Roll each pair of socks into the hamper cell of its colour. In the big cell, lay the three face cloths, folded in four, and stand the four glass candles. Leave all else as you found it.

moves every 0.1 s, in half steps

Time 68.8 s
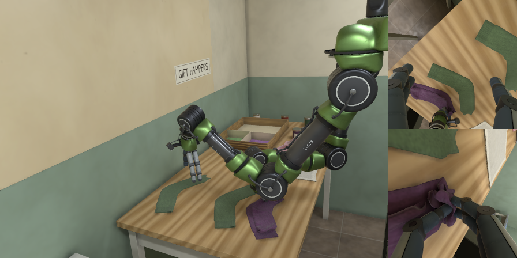C517 R568674552557570544556428542000t500492644i512505647m488507647e629636555 L482626525500600500471500596126t500575645i512426646m488426646e551623484

Rt500490501i500512499m500511499
Rt500484502i500517500m500516499
Rt500483503i500518501m500517501
Rt500486502i500510501m500510501
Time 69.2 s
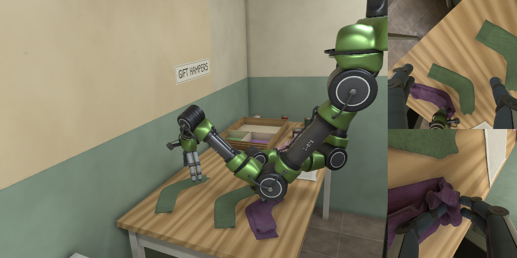C517 R568674552557570544556428542024t500481644i512522646m488522646e629636555 L482626525500600500471500596126t500575645i512426646m488426646e551623484

Rt500488502m500503501
Rt500488502i500500501
Rt500488502i500499500m500499500
Rt500488502i500499500
Rt500488502
R502502501t500487503
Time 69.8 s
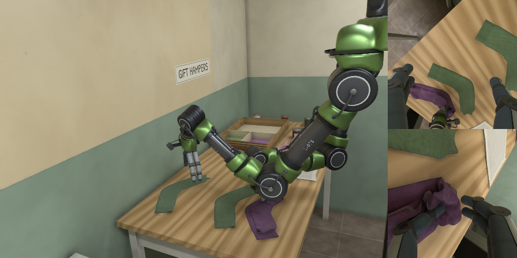C517 R568673552557570544556428542028t500478644i512523647m488523647e629636555 L482626525500600500471500596126t500575645i512426646m488426646e551623484

R502500501
R505500503t500487503
R505500503
R507498504t500487502
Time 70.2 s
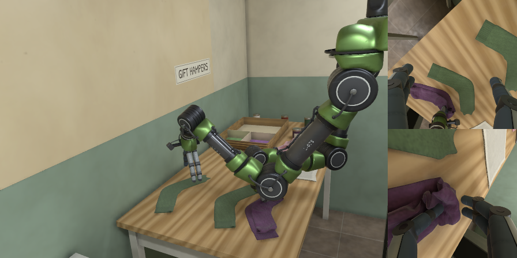C517 R568673552557570544556428542030t500476645i512523647m488523647e629636555 L482626525500600500471500596126t500575645i512426646m488426646e551623484

R507498504t500488502
R508498506
R507498504
R507496504t500492502
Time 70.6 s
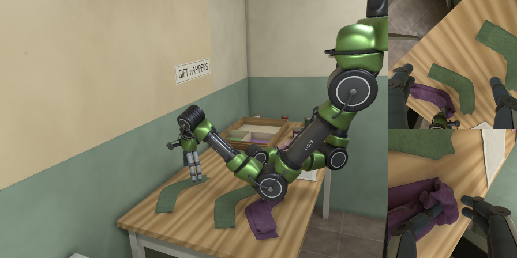C517 R569672553557570544556429542034t500472646i512523647m488523647e630636556 L482626525500600500471500596126t500575645i512426646m488426646e551623484

R508496506
R508496506t500495501
R508498506t500497501
R507498504t500498500
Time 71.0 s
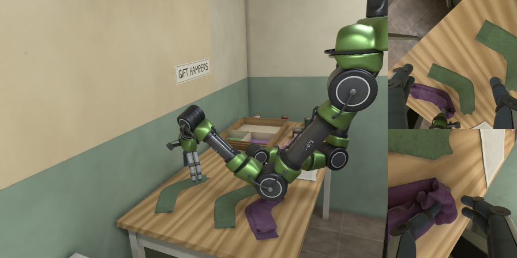C517 R570671553557570543556429542036t500470647i512523647m488523647e631636556 L482626525500600500471500596126t500575645i512426646m488426646e551623484

Rt500500499
Rt500501500
Rt500502500
Rt500503500
Rt500503500
Rt500503499
